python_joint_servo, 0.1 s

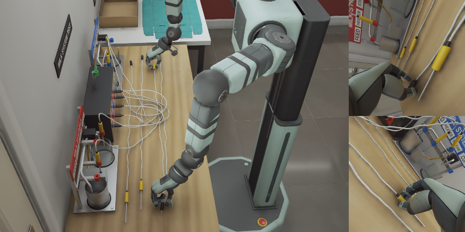R joints 103 25 -15 108 -29 38 -37, 428 -345 12, 0 -3 -100, 100 1 0, 8, tips 13 29 104, 21 49 105, 6 49 105, -9 36 47. L joints 106 41 -6 106 -12 43 -54, 424 434 15, 1 33 -94, -100 0 -1, 11, tips 13 -22 105, 13 -56 105, 6 -36 62, -8 -34 55. Torso joints 833. Base. Camera 437 1113 1039, -6 -73 -68, -100 7 1
right.servo_j([1.801, 0.438, -0.260, 1.882, -0.510, 0.659, -0.650])
right.gripper.move(0.008)
right.move_thumb(0.013, 0.029, 0.104)
right.move_index(0.021, 0.049, 0.105)
right.move_middle(0.006, 0.049, 0.105)
right.move_ring(-0.009, 0.036, 0.047)
left.servo_j([1.844, 0.720, -0.101, 1.843, -0.203, 0.758, -0.950])
left.gripper.move(0.011)
left.move_thumb(0.013, -0.022, 0.105)
left.move_index(0.013, -0.056, 0.105)
left.move_middle(0.006, -0.036, 0.062)
left.move_ring(-0.008, -0.034, 0.055)
torso.move(0.833)
base.move(0.000, 0.000, 0.000)

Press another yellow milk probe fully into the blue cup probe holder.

right.servo_j([1.796, 0.438, -0.259, 1.879, -0.508, 0.657, -0.649])
right.gripper.move(0.000)
right.move_thumb(0.016, 0.047, 0.097)
right.move_index(0.018, 0.040, 0.102)
right.move_middle(0.005, 0.040, 0.101)
left.servo_j([1.833, 0.719, -0.098, 1.836, -0.207, 0.758, -0.949])
left.move_thumb(0.013, -0.023, 0.105)
left.move_index(0.012, -0.056, 0.105)
